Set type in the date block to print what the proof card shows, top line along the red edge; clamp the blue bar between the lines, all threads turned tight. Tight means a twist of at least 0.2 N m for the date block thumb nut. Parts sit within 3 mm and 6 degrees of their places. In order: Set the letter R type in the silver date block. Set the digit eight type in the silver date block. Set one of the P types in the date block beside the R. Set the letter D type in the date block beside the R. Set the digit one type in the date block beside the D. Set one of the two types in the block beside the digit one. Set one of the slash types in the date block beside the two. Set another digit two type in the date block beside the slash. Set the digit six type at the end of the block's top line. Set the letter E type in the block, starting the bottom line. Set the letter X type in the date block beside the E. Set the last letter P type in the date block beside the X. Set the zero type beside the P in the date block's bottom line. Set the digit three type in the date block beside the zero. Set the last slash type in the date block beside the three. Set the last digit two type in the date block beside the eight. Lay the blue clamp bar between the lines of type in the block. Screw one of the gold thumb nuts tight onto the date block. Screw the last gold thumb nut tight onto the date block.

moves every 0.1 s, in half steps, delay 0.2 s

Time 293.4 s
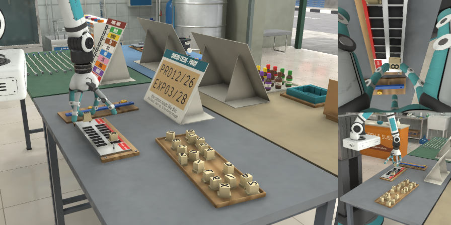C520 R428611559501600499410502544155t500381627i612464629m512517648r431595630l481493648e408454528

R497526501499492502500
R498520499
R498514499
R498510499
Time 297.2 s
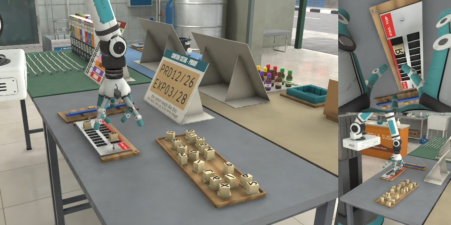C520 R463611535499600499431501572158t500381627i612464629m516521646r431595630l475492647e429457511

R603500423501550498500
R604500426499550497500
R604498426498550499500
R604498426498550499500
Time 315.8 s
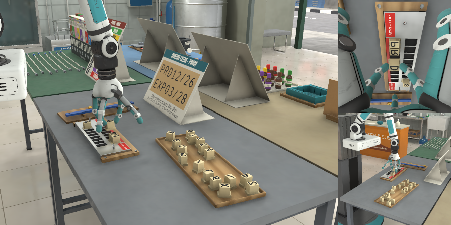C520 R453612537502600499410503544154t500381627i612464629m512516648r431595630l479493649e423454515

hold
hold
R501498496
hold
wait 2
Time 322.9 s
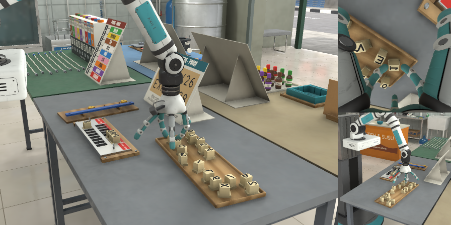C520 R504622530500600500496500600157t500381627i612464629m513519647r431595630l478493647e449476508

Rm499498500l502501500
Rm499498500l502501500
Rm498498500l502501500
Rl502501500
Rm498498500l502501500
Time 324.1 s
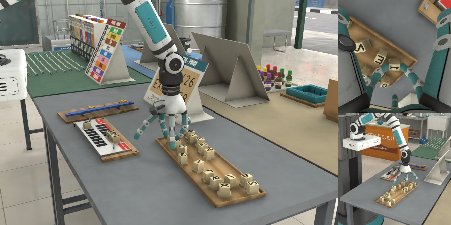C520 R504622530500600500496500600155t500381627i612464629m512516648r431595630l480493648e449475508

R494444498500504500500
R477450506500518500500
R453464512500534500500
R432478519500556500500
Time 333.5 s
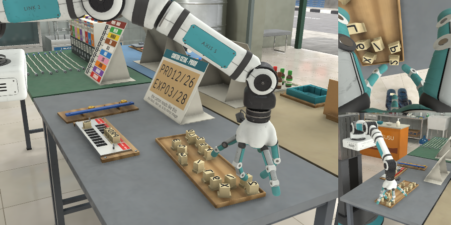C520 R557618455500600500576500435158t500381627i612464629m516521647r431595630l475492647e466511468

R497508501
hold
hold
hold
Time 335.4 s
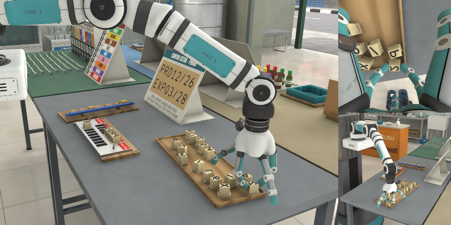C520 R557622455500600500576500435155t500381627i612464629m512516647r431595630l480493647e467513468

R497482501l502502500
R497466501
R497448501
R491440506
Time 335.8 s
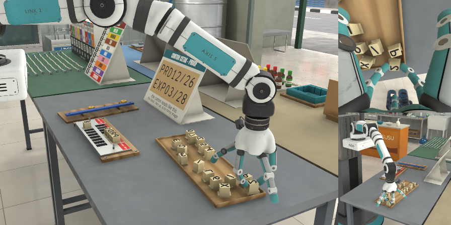C520 R557617455500600500576500435155t500381627i612464629m512516648r431595630l480493648e466510468

R468448526
R442464550500498500500
R421478570
R406486581499496502500
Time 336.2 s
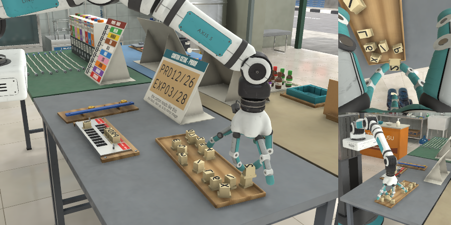C520 R550609461500600500576500435155t500381627i612464629m512516648r431595630l480494648e463494471

R401494585501494503500
R401496585502494501500
R402498583502494501500
R400498582502492501500
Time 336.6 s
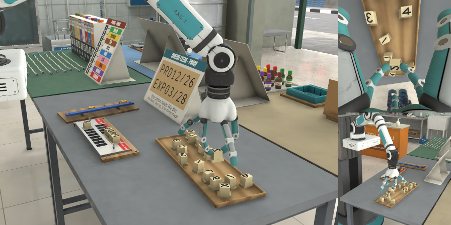C520 R530607479500600500578500438155t500381627i612464629m512516648r431595630l480494648e454476480

R399500584501492503500
R401498585501494503500
R402498583502494501500
R403498582502492501500
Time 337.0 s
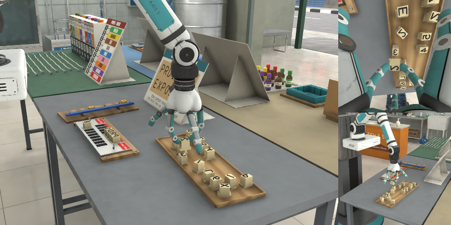C520 R508607498500600500582500442155t500381627i612464629m512516648r431595630l480494648e445465489

R403498582502492501500
R402498583502492501500
R402498583502492501500
R403498582502492504500
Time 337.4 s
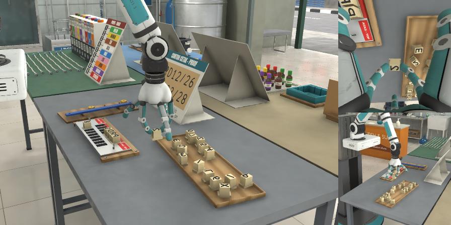C520 R484607518500600500585500448155t500381627i612464629m512516648r431595630l480494648e436458499

R403498582502494504500
R403498582502494501500
R404500580502494501500
R409502576502494501500
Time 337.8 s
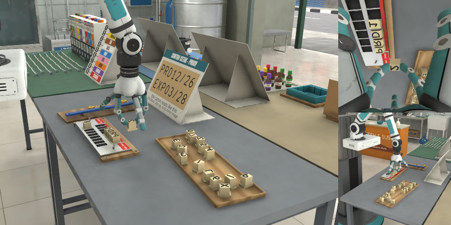C520 R466607535499600500587501451155t500381627i612464629m512516648r431595630l480494648e426454509

R422508565502494501500
R438512552503496502500
R463514533
R481514514502498501500
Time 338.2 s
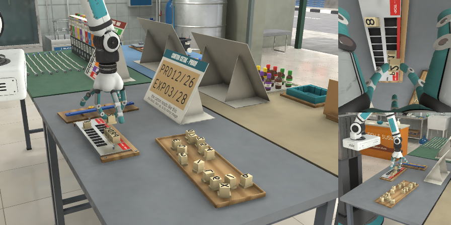C520 R448609549499600501589502455155t500381627i612464629m512516648r431595630l480494648e419454519

R492508504
hold
hold
hold
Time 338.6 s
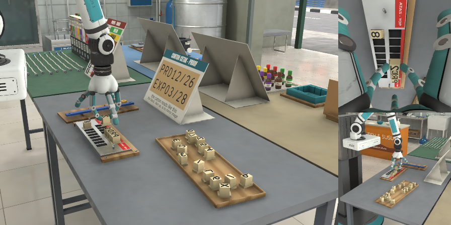C520 R446611552498600501590502456155t500381627i612464629m512516648r431595630l480494648e419455521

hold
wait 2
R501500496
hold
hold
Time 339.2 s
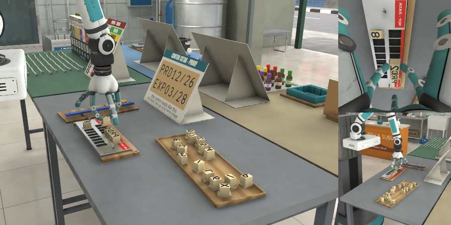C520 R446611551498600501590502456155t500381627i612464629m512516648r431595630l480494648e419455521

hold
R498512499499500502500
R497524501498500503500
R499526502
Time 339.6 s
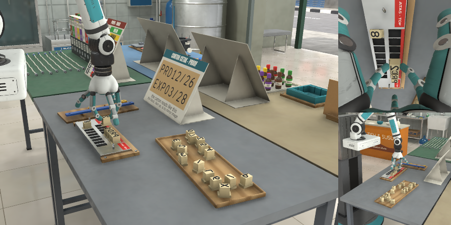C520 R446612551498600501590503456155t500381627i612464629m512516648r431595630l480494648e420456522

R498522499
R498514499
R499508497
R499506497
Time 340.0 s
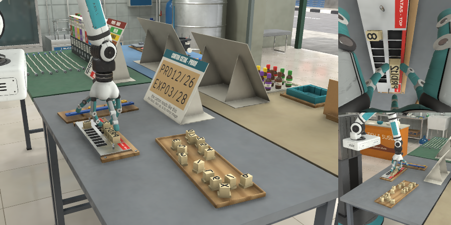C520 R446618552496600500590503456155t500381627i612464629m512516648r431595630l480494648e423460525

R499508497
R498508499
R497508498
hold
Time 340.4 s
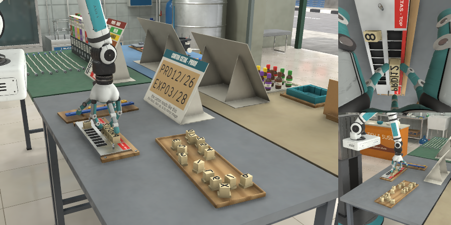C520 R446620552497600500590503456155t500381627i612464629m512516648r431595630l480494648e424461526

R499500497
hold
hold
Rm501502500l497499500
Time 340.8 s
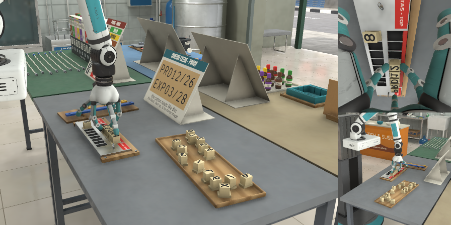C520 R446620552497600500590503456155t500381627i612464629m512516648r431595630l480494648e424462527

Rl498499500
Rl498499500
Rm502502500l498499500
Rl498499500
Rm501502500l498499500
Rm501502500l498499500
Rm501502500l498500500
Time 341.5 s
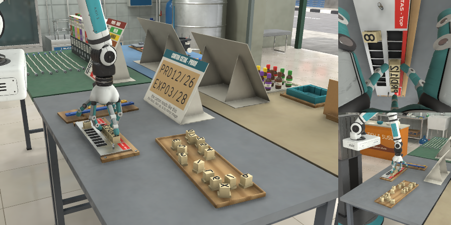C520 R446620552497600500590503456158t500381627i612464629m514520648r431595630l476492648e424462527

Rm501502500l498500500
Rl498500500
hold
Rm500500499
R499496497l499500499
R499484497
R501472496l500500499
R514464483500504500500l501500499
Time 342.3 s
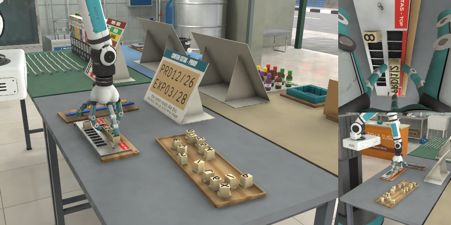C520 R446620552497600500590503456158t500381627i612464629m515521647r431595630l474492648e423461526

R534462468500508500500
R559472446500514500500
R578484428500520500500
R588492420498528499500
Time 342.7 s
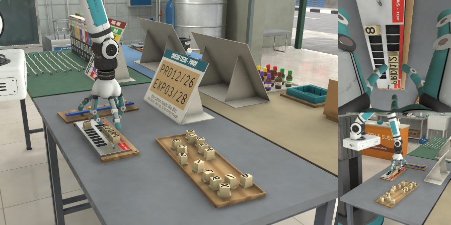C520 R451613547497600501588503452158t500381627i612464629m515521647r431595630l475492647e424456518

R590496418498536499500
R588498417498542499500
R589498415498544499500
R591498417499546497500
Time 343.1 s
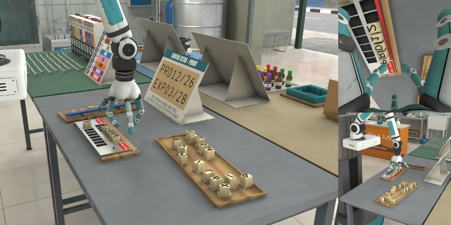C520 R471611530497600501574503433158t500381627i612464629m515521647r431595630l475492647e433458507

R590500418499546497500
R588500417497546498500
R591498417497546498500
R590498418498546499500
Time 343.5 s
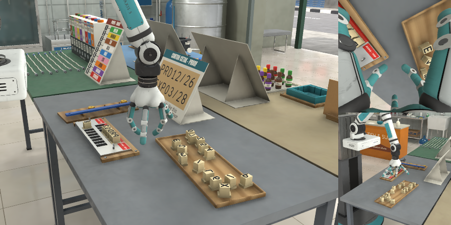C520 R490611512498600502547503412158t500381627i612464629m515521647r431595630l475492647e442462496

R590498418498546499500
R590498418498546499500
R590500418498544499500
R588500417497544498500
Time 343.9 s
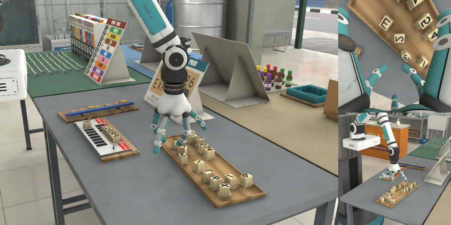C520 R511611494499600502513502401158t500381627i612464629m515521647r431595630l475492647e450470486

R587498419497544498500
R584500422498542499500
R581504427499538497500
R569508438499532497500
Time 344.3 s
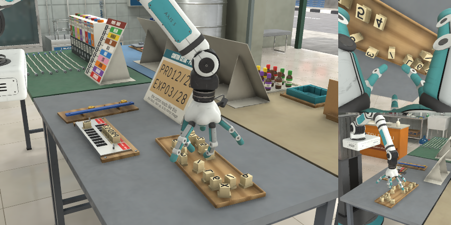C520 R530611477499600501480501402158t500381627i612464629m515521647r431595630l475492647e457481477

R553512451498524499500
R532514471498516499500
R515514486498510499500
R503506495
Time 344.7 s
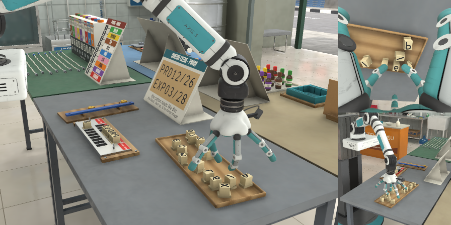C520 R544614464499600501458500409158t500381627i612464629m515521647r431595630l475492647e462493472

hold
hold
hold
hold
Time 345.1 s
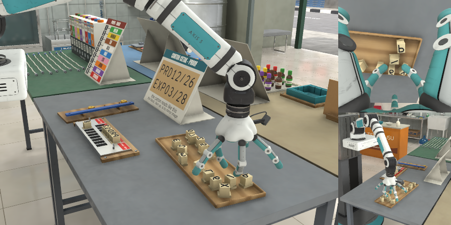C520 R546616463499600500456500410158t500381627i612464629m515521647r431595630l475492647e463494472

hold
hold
R499498502
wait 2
R497498501
hold
R497500501
R497514501
R498530499
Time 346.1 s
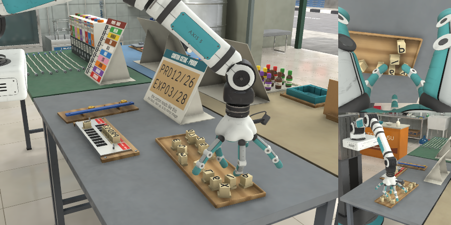C520 R546616463500600500456500410158t500381627i612464629m515521647r431595630l475492647e463494472

R500530500
R498520499
R497508501
hold
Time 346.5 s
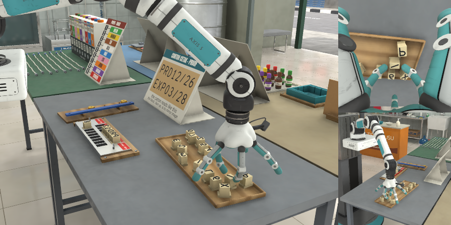C520 R546622463499600500456500410158t500381627i612464629m515521647r431595630l475492647e464498472

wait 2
Rm499498500l502501500
hold
Rl502501500
Rm499498500l502501500
Rm498498500l502500500
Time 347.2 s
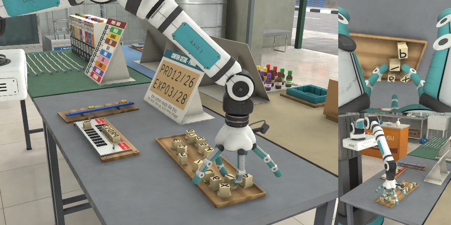C520 R546622463500600500456500410157t500381627i612464629m514519647r431595630l477493647e464499472

Rl502500500
Rm498498500l502500500
Rm499498500l502501500
Rm499498500l502501500
Rm499498500l502501500
Rl502501500
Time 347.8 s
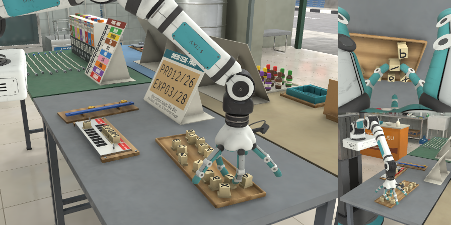C520 R546622463500600500456500410155t500381627i612464629m512517647r431595630l479493647e464499472

Rm498498500l502501500
Rl502501500
hold
R498496499m498498500l502501500
R498484499
R497468501
R497450501
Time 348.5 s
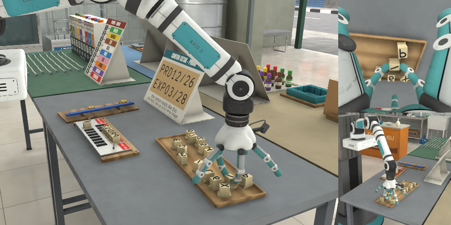C520 R546620463500600500456500410155t500381627i612464629m512516648r431595630l480493648e464498472

R492442504
R474448524500496500500
R451462544500490500500
R429476565500484500500
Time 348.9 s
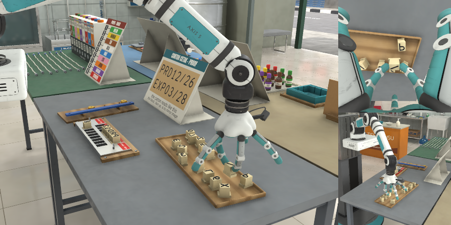C520 R543610465500600500457500410155t500381627i612464629m512516648r431595630l480493648e461488473

R414486577500476500500
R408494582500468500500
R407498584502462501500
R407498584502458501500
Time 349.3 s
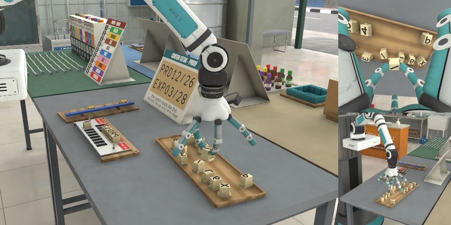C520 R526607481501600500473500404155t500381627i612464629m512516648r431595630l480493648e453473481

R408498582502456501500
R408498582502456501500
R408498582502456501500
R409498581502456501500
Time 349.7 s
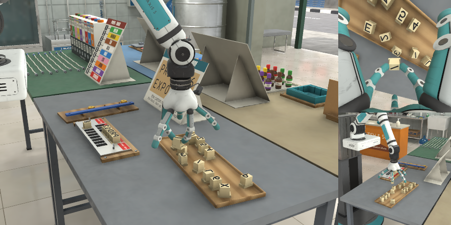C520 R506607500501600500506500400155t500381627i612464629m512516648r431595630l480493648e444464490

R409498581502456501500
R409498581502456501500
R409498581501456503500
R409500581501456503500
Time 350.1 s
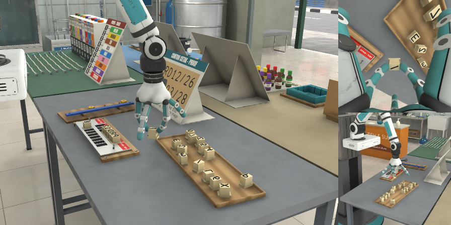C520 R486607518500600501539501408155t500381627i612464629m512516648r431595630l480493648e436458500

R408500582502454501500
R408498582502454501500
R409498581502456501500
R413500579503460502500
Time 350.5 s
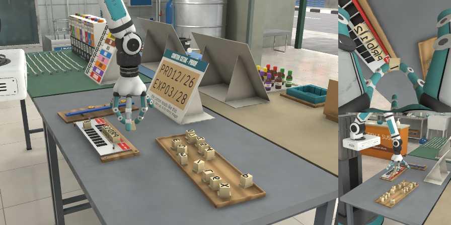C520 R466607536499600500568500427155t500381627i612464629m512516648r431595630l480493648e426454510

R416502574503464502500
R430506561502470501500
R446512548502476501500
R465516530501484503500
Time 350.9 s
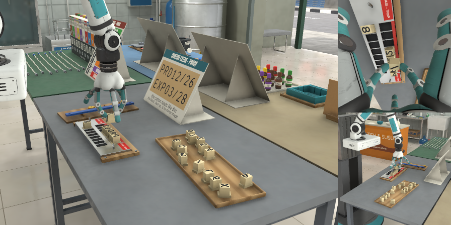C520 R448608552499600500586501449155t500381627i612464629m512516648r431595630l480493648e418454520

R483514515502492501500
R492506504502496501500
hold
hold
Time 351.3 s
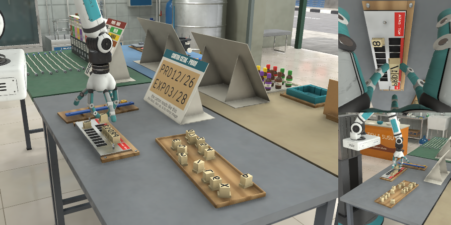C520 R443611557498600500590502456155t500381627i612464629m512516648r431595630l480493648e417456524

hold
hold
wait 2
R501500496
hold
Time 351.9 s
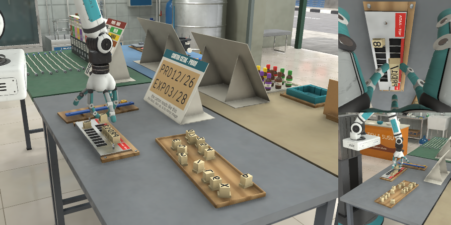C520 R443611557498600501590502456155t500381627i612464629m512516648r431595630l480493648e417456524

hold
hold
R498510499501502498500
R500524500502504497500
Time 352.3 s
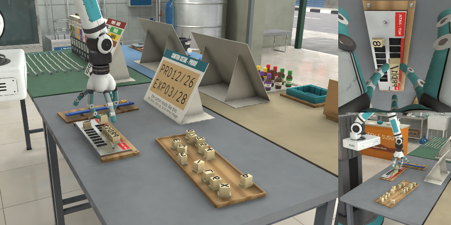C520 R443611557498600501590502456155t500381627i612464629m512516648r431595630l480493648e417456524

R500526500
R498520499501502498500
R499514497
R499510497
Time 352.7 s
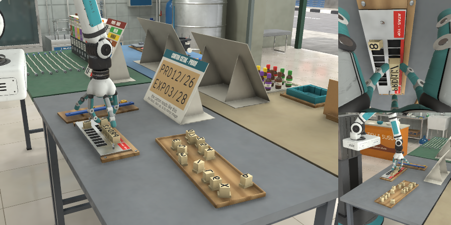C520 R443617557500600502589501454155t500381627i612464629m512516648r431595630l480493648e419459527

R499506497
R499506497
R499508497
R498508499
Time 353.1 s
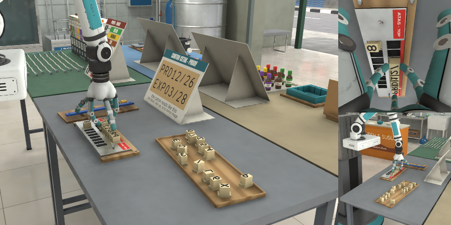C520 R443619557500600502589501454155t500381627i612464629m512516648r431595630l480493648e420461528

hold
R499500497
hold
hold
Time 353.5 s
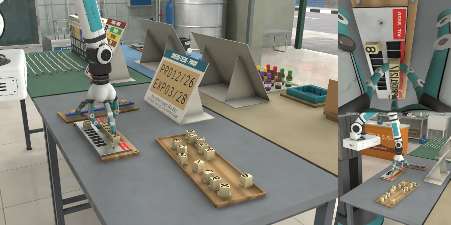C520 R443620557500600502589501454155t500381627i612464629m512516648r431595630l480493648e421462529

Rm501502500l497499500
Rl498499500
Rl498499500
Rm502502500l498499500
